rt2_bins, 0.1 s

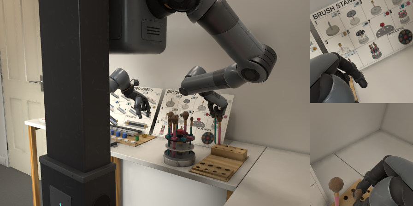R 550 -109 1000, 34 25 -91, 43 -90 -9, 0, tips 16 37 123, 24 55 125, 6 44 67, -13 40 59. L 418 210 975, 0 -26 -97, -99 -10 2, 20, tips 17 -21 123, 26 -71 124, 6 -44 75, -13 -40 67. Base. Camera -528 -605 1250, 77 61 -17, 62 -78 1

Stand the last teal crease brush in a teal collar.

0 113 130 137 128 128 142 255 128 128 128 128 128 128 128 128 128 128 128 128 128 128 128 128 128 128 201 128 128 128 128 128 128 128 128 128 128 128 128 128 128 128
